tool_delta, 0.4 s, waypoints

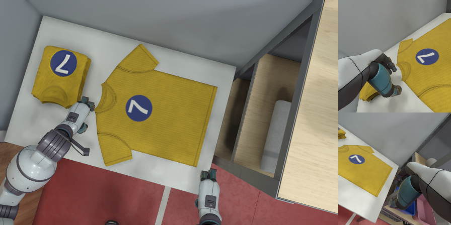R 125 1132 -175, 1 100 5, 22 -5 97, 54, tips 22 21 153, 30 95 155, 6 95 154. L -321 1241 79, -1 100 -1, -24 -1 -97, 53, tips 22 -21 153, 30 -95 155, 6 -95 154. Base. Camera 2134, 0 100 8, 100 0 0

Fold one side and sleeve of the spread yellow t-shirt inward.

R544560620505500502500t500500500i500500500m500501500 L528495548500500501501t500500500i500499500m500500500 B500500500
